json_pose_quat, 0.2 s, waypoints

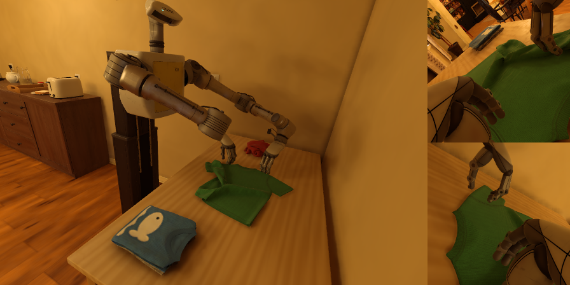R 399 145 812, 2 -1 -100, 89 -46 2, 45, tips 14 22 134, 25 83 135, 7 84 135, -11 83 131. L 613 169 813, -1 -2 -100, 25 97 -2, 45, tips 14 -20 134, 25 -82 135, 7 -82 135, -11 -83 131. Base. Camera 715 -770 1313, -37 84 -39, 90 43 8
{"right": {"position": [0.399, 0.145, 0.812], "rotation": [0.011, 0.853, 0.522, 0.004], "gripper": 0.045, "thumb": [0.014, 0.022, 0.134], "index": [0.025, 0.083, 0.135], "middle": [0.007, 0.084, 0.135], "ring": [-0.011, 0.083, 0.131]}, "left": {"position": [0.613, 0.169, 0.813], "rotation": [0.004, -0.127, -0.992, 0.011], "gripper": 0.045, "thumb": [0.014, -0.020, 0.134], "index": [0.025, -0.082, 0.135], "middle": [0.007, -0.082, 0.135], "ring": [-0.011, -0.083, 0.131]}, "base": [0.000, 0.000, 0.000]}

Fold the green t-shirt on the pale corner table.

{"right": {"position": [0.397, 0.147, 0.802], "rotation": [0.010, 0.857, 0.515, 0.007], "gripper": 0.042, "thumb": [0.014, 0.026, 0.133], "index": [0.025, 0.080, 0.135], "middle": [0.007, 0.081, 0.135], "ring": [-0.012, 0.082, 0.131]}, "left": {"position": [0.613, 0.163, 0.802], "rotation": [0.000, -0.136, -0.991, 0.011], "gripper": 0.046, "thumb": [0.013, -0.020, 0.134], "index": [0.025, -0.081, 0.135]}}
